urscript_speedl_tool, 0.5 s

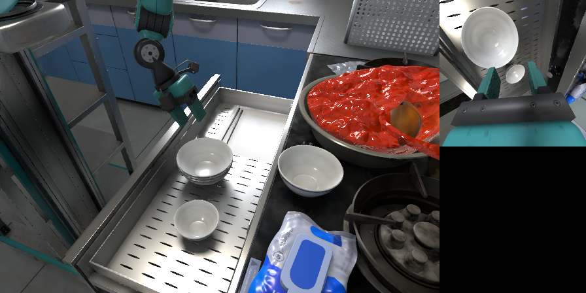R -88 437 602, 47 86 -18, 80 -50 -32, 53. Camera 1229, -2 67 74, 100 3 0

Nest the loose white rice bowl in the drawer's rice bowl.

speedl(in_tool([-0.108, 0.202, 0.022, 0.12, -0.01, 0.00]), a=5)
rq_move(112)
